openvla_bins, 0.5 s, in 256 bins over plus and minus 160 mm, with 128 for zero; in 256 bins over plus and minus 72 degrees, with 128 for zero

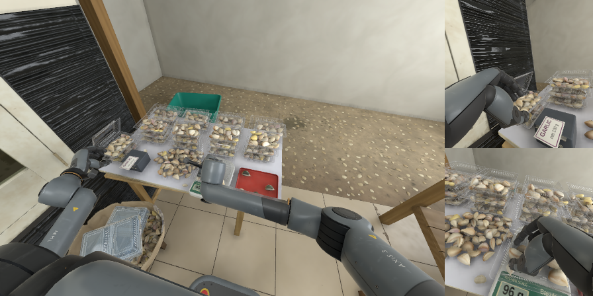R -90 100 727, -44 54 72, 35 -63 69, 16, tips 17 23 124, 26 69 125, 6 43 73, -13 40 65. L -486 36 681, 18 0 98, 55 83 -10, 32, tips 17 -22 124, 26 -70 125, 6 -71 125, -15 -71 121. Base. Head 16 46. Camera 661, 0 -70 -72

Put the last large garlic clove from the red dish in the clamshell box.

129 117 116 128 128 128 43 128 128 128 128 128 128 128 129 129 128 128 128 128 128 128 128 128 128 85 128 128 128 128 128 128 128 128 128 128 128 128 128 128 128 128 128
